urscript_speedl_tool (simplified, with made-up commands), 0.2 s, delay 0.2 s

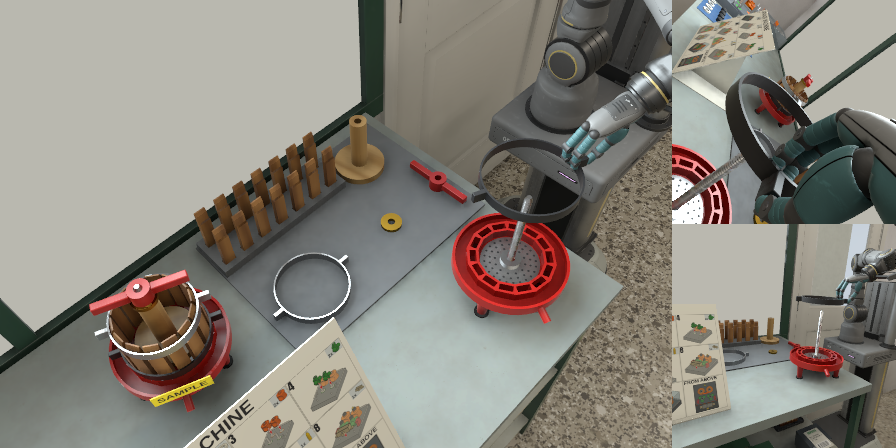R 343 728 647, -25 97 -5, -91 -26 -32, 18, tips 12 25 104, 20 56 105, 6 56 105. Base. Camera 1024, -5 80 59, 100 6 0

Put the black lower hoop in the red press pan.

speedl(in_tool([0.009, -0.047, 0.181, 0.00, 0.00, 0.00]), a=5)
rq_move(245)
set_thumb([0.000, 0.000, 0.000])
set_index([0.000, 0.000, 0.000])
set_middle([0.000, 0.000, 0.000])
set_base([0.000, 0.000, 0.00])
